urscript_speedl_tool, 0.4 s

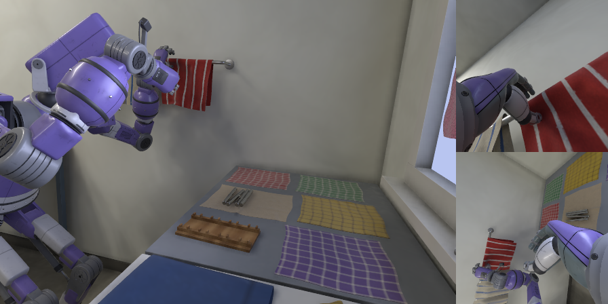R -195 -29 884, -33 -4 94, 82 48 31, 30, tips 15 24 124, 20 69 125, 4 69 125, -12 70 121. L -277 -117 1461, 28 0 96, 0 100 0, 45, tips 15 -16 124, 21 -77 126, 4 -77 126, -13 -77 121. Base. Camera 1157, 1 21 98, 100 -6 0

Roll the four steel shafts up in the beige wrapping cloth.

speedl(in_tool([0.000, 0.000, 0.000, 0.00, 0.00, 0.00]), a=5) # right
rq_move(175) # right
set_thumb([0.000, 0.000, 0.000]) # right
set_index([0.000, 0.000, 0.000]) # right
set_middle([0.000, 0.000, 0.000]) # right
set_ring([0.000, 0.000, 0.000]) # right
speedl(in_tool([0.000, 0.000, -0.051, 0.00, 0.00, 0.00]), a=5) # left
rq_move(135) # left
set_thumb([0.000, 0.000, 0.000]) # left
set_index([0.000, 0.000, 0.000]) # left
set_middle([0.000, 0.000, 0.000]) # left
set_ring([0.000, 0.000, 0.000]) # left
set_base([0.000, 0.000, 0.000])
